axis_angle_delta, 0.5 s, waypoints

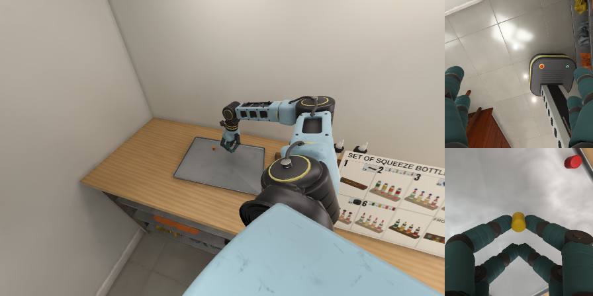R 390 -547 79, 1 0 -100, -34 -94 0, 9, tips 19 -13 130, 19 12 130, -19 5 130, -19 -6 130. L 454 342 265, 0 0 -100, 0 -100 0, 112, tips 19 66 131, 19 -66 131, -19 -66 131, -19 66 131. Base. Head -54 44. Camera 101 -68 626, 41 -58 -70, -81 -58 0

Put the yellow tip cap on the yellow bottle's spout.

right position: -18.2 -5.4 10.4; rotation: 0.69 0.72 0.03 0.5; gripper: 0.0; thumb: 0.0 1.1 -0.4; index: 0.0 -1.8 -0.8; middle: 0.0 -1.7 -0.9; ring: 0.0 1.7 -0.9
left position: 0.0 0.0 0.0
base: 0.0 0.0 0.0
head: 0.2 0.0
